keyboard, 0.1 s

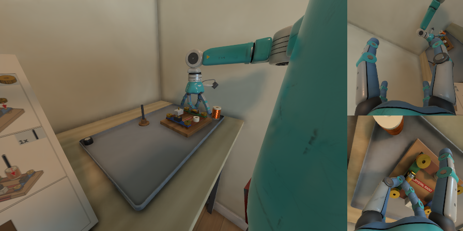R 98 192 520, 4 100 -3, -79 1 -61, 0, tips 0 -10 125, 85 0 117, 0 -4 116, -84 0 117. L -193 -173 86, 38 7 92, 88 29 -38, 126, tips 0 73 123, 73 0 123, 0 -73 123, -73 0 123. Base. Head -51 24. Camera 251, 0 40 91, 100 0 0

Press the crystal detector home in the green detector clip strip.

R> r3 thumb 0 1 -1 middle 0 -1 0
